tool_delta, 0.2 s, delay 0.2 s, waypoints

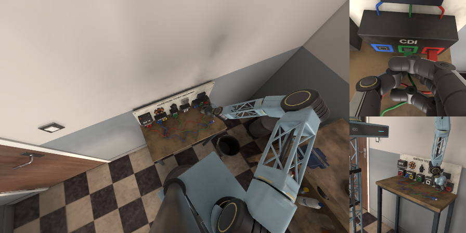R 274 1073 558, -25 79 57, 91 -1 41, 1, tips 0 -12 177, 30 -19 146, 0 12 177, -30 -19 147. Base. Head 56 66. Camera 1132, 0 91 41, 100 0 0

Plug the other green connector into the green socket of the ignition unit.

R502499502500500501499t500512493i500500500m500485495r500500500 B500500500
